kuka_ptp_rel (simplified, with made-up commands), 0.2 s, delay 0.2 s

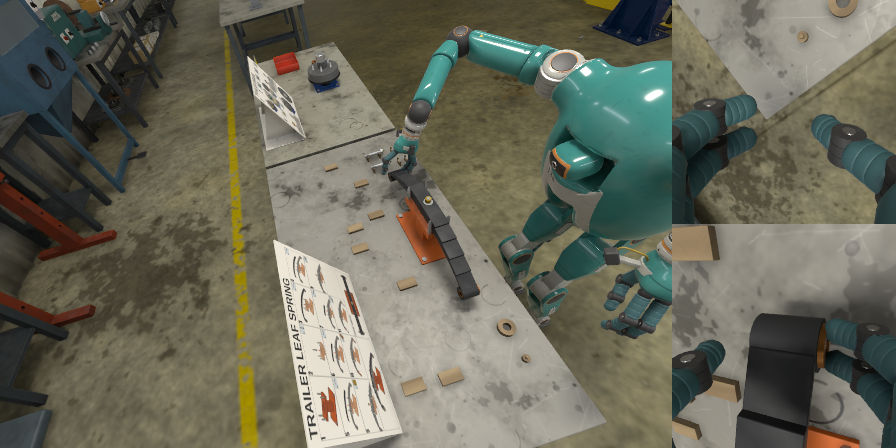R joints 89 87 -83 112 -105 58 52, 523 -340 78, 35 -1 -93, -93 -2 -35, 63, tips 0 -47 145, 12 33 146, -12 33 147. L joints 90 111 -54 132 -81 86 -86, 387 371 255, 28 13 -95, -64 -71 -28, 35, tips 0 27 146, 12 -25 147, -12 -25 147. Torso joints 443. Base. Camera 840 476 864, -4 -64 -77, -95 26 -17

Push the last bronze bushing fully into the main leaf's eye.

R: PTP_REL {A1 0.19, A2 1.16, A3 0.43, A4 1.48, A5 -0.73, A6 2.18, A7 4.97}
R: GRIP(49.4)
R: SET_index({index_x 0.0, index_y 6.2, index_z 1.7})
R: SET_middle({middle_x 0.0, middle_y 5.4, middle_z 1.5})
L: PTP_REL {A1 0.06, A2 -0.03, A3 0.07, A4 0.07, A5 0.03, A6 0.09, A7 0.10}
L: GRIP(35.1)
